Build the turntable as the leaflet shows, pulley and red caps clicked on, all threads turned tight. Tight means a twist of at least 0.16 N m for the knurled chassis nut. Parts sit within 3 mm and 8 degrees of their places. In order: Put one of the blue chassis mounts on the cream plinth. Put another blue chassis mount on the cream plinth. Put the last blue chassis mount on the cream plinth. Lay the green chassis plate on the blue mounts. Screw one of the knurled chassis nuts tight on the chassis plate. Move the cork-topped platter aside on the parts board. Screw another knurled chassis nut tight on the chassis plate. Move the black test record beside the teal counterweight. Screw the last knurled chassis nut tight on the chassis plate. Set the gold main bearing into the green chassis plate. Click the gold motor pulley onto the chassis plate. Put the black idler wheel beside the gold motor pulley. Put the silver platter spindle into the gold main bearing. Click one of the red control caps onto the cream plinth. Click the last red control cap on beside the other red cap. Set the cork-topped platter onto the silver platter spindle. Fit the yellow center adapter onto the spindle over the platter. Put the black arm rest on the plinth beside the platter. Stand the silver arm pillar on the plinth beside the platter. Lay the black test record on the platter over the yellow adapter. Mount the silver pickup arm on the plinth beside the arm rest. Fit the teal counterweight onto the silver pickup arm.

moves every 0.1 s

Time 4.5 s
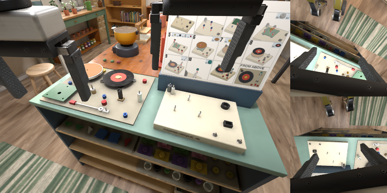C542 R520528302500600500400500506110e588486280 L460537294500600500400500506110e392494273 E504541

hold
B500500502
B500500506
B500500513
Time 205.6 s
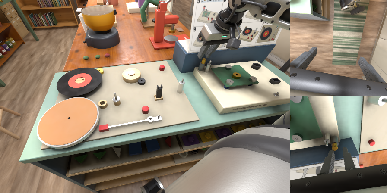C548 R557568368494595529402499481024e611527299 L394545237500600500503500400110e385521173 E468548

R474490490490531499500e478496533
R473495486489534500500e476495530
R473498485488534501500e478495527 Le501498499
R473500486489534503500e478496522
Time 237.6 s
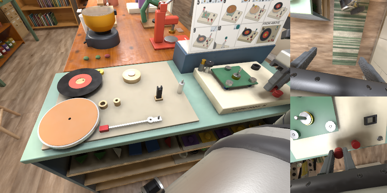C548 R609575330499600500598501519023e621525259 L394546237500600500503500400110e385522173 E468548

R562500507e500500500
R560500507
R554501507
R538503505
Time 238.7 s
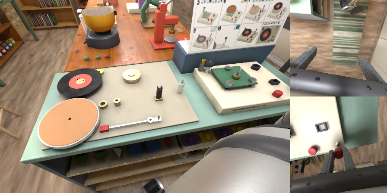C548 R637577332500600500598500519023e621524262 L394546237500600500503500400110e385522173 E468548

hold
R499500501
hold
hold
hold
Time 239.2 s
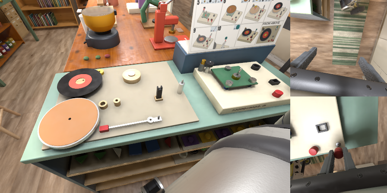C548 R637577333500600500598500519023e621524262 L394546237500600500503500400110e385522173 E468548

R500506503
R499513506
R499514505e500505503
R500512501e500506499
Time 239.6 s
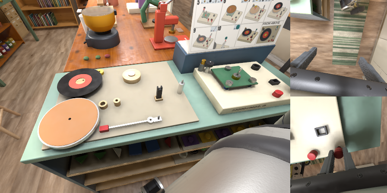C548 R636581334500600500598500519023e621525264 L394546237500600500503500400110e385522172 E468548

R500506500
R500502500
hold
hold
R500503500
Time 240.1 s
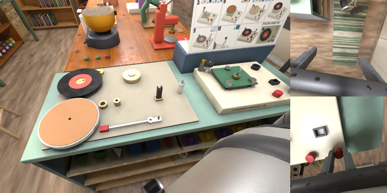C548 R636583334500600500598500519023e621526264 L394546237500600500503500400110e385522173 E468548

R500506500
R500508500
R500508500
hold
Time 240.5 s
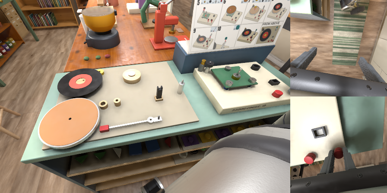C548 R637584335500600500598500519023e622526264 L394546237500600500503500400110e385522173 E468548

hold
R500505500
R500502500
R500499500
R500497500
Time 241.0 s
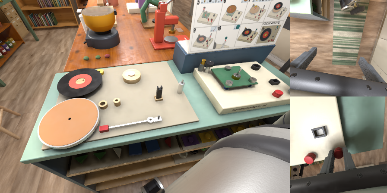C548 R636584334500600500598500519023e621526264 L394546237500600500503500400110e385522172 E468548

R500496500
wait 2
R500498500
R500499500500500500510
R500499500500500500507
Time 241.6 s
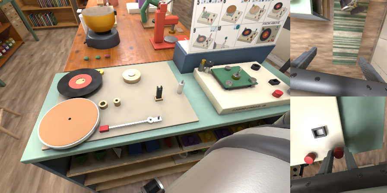C548 R637584334500600500598500519033e621526264 L394546237500600500503500400110e385522173 E468548

hold
hold
R500501500
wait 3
R499492500
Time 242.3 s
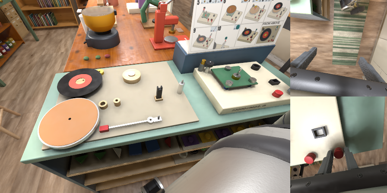C548 R637584335500600500598500519030e621526264 L394546237500600500503500400110e385522173 E468548

R495483499
R478479497501496500500e500499491
R459479495502491500540e500501488
R446484494502485500540e500501487
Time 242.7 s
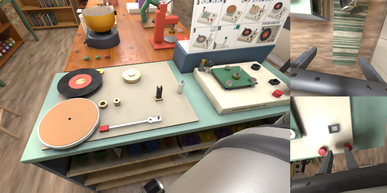C548 R627576333500600502597500526032e621525261 L394546237500600500503500400110e385522173 E468548

R440491494503481501540e499501491
R437496495503479502540e500502496 Le501500500
R437498495503477503538e500505503
R437499497503476504500e501504508
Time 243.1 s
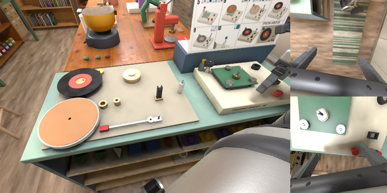C548 R600573331497600506584499554110e621526259 L394546237500600500503500400110e385521172 E468548

R436501496503476504500e500504515
R436501496503476503500e500503521 L502502504500505500500
R437501496502476504500e499503528 L505506509500511501500
R437500496502476504500e497502536 L509511517500521503500
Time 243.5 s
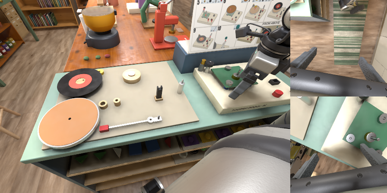C548 R573573329490599508559499581110e621527268 L395547239499600500495500400110e384521174 E468548

R436500496502476504500e494501543 L512515524501531505500
R436501496501476505500e490500548 L514518528502537505500
R437501496501476505500 L516520530502539504500
R437500496501476505500 L516520531503540504500
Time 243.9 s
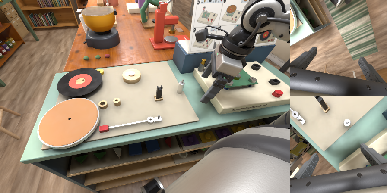C548 R545573327482598505526500597110e617527288 L401555251493600504445500416110e382517182 E468548

R437500496500476504500 L516519531505540504500
R437500496500477504500 L516519531505540503500e496496518
R437500497500477505500 L516519531505540502500e497496519
R438501497499477505500 L515519531506540502500
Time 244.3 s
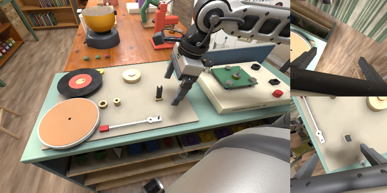C548 R517573325476597498490500600110e601527313 L408564265494599515407500463110e380516192 E468548

R437501496499477505500e449502545 L515520531506540501500
R437502496499478505500e445500538 L516520531506540500500
R438504497499479504500 L516519531506540499500
R438508497499482504500 L515519531506540498500
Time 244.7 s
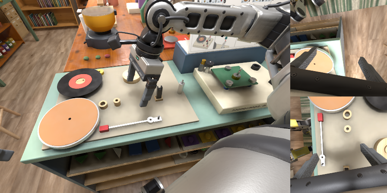C548 R490574324473595487458500591110e577528331 L415573278506597523403500524110e379518201 E468548

R439511496499484503500 L515519531506540497500
R442515497499489502500 L515518530505538497500
R448518497499493502500 L513517527504533497500e502507528
R465518499500496502500 L508515518503523497500
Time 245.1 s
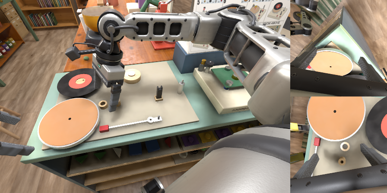C548 R465580321473594480441501581110e551532337 L422581291524595522431501573110e379522214 E468548

R482514500 L504512509502512498500
R494508501 L502507503501505500500
hold
hold
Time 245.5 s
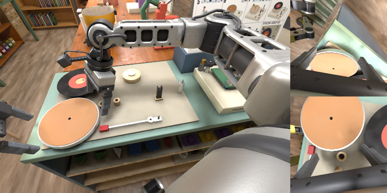C548 R460584321473594480441500580110e547534337 L423584294527594520441500581110e379524217 E468548

hold
hold
hold
R498505499 L502505501
R496511497 L504511502
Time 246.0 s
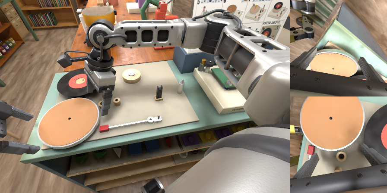C548 R460585321472594480441500581110e547535337 L423585294527594520440500580110e379524217 E468548

R495516496e494505499 L505516504
R495518495500500500496e493506499 L506518504500500500496
R493514494e492505499 L507514505
R493508494e493502500 L508508505
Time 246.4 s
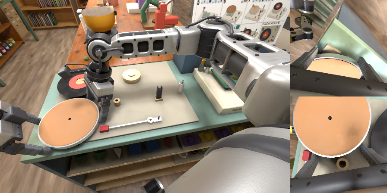C548 R457592319473594480441500580106e544538336 L426592295527594520440500580106e380527221 E468548

R493502495e494500500 L508503505
R495501496 L506501504
R495500497
hold
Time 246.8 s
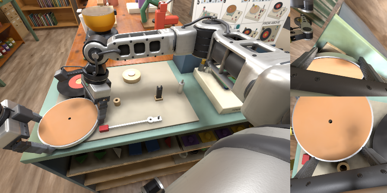C548 R456593318473594480441500581106e542537336 L427593297526595519440500580107e380527223 E468548

L504498503
hold
R496499497
R496494497 L504493503
R496488498 L504487505
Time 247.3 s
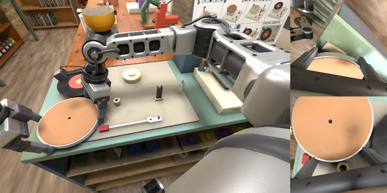C548 R456592318474595481441500581107e542537336 L427592297526595519440500580107e381527223 E468548

R497478506 L505478513
R498471516499499502500 L506471522
R499468524 L507467530502499498500
R499467527 L507466533
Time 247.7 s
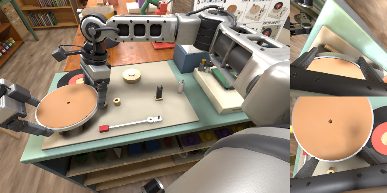C548 R457581327474594480440500580107e543532337 L428581306526595519440501580107e383523229 E468548

R499466528 L507466535e513485528
R500466528 L507466535e515483528
R499468527 L507468533
R499472523 L507471529
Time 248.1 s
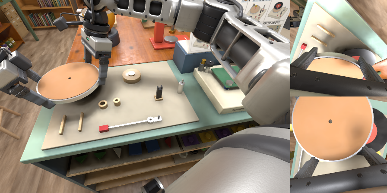C548 R458568341474594480440500580107e542527337 L429568319527594519440501580107e388517240 E468548

R498478516 L506477522
R498485508 L506484515
R497491502 L505491508
hold
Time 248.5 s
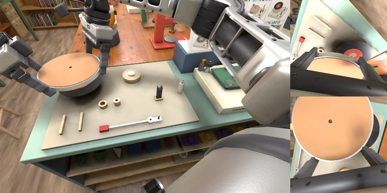C548 R458563345474594480440500580107e541524337 L430564323526594519440501580107e392515245 E468548

hold
hold
B500500495
B500500486
B500500476
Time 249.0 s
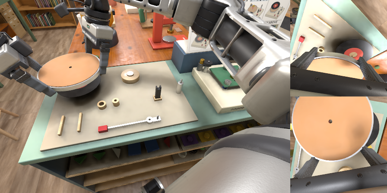C548 R458563345474594480440500580107e541524337 L430564324527594519440500580107e392515245 E468548

L505496503 B500500466
L505496503 B500500457
R498497497 B500500449
B500500442
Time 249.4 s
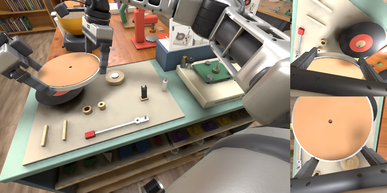C548 R458563345474594480440500580107e541524337 L430563324527594519440500580107e392515245 E468548

L505497503 B500500436
B500500431
R497497496 B500500426
L505496502 B500500423
